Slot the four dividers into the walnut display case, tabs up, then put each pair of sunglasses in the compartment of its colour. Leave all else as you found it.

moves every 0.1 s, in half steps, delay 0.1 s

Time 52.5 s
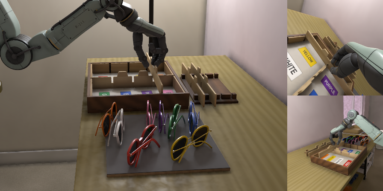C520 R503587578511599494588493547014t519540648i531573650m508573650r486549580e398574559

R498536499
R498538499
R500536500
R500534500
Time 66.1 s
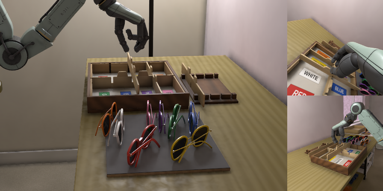C520 R486577593506600501599494510017t519538649i530574650m508574650r486549580e390577565

R488502582501496498500
R490506577501496498500
R492526556
R495546534
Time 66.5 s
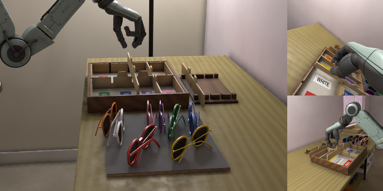C520 R484578610507600501599493513017t519538649i530574650m508574650r486549580e390576571

R497556516
R499556504
R500546500501498498500
R501532498
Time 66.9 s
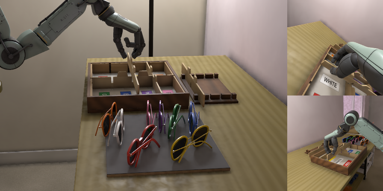C520 R483590613507600501599493513017t519538649i530574650m508574650r486549580e385578570

R501516498
hold
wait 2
Rt500504500i500495500m500497500
Rt500505500i500494500m500496500
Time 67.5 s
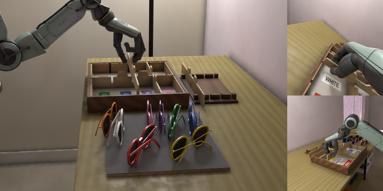C520 R483593613507600501599492514017t519538649i530574650m508574650r486549580e382578569

Rt500505500i500493499m500496500
Rt500505500i500493499m500495500
Rt500505500i500494500m500496500
Rt500500499m500495500
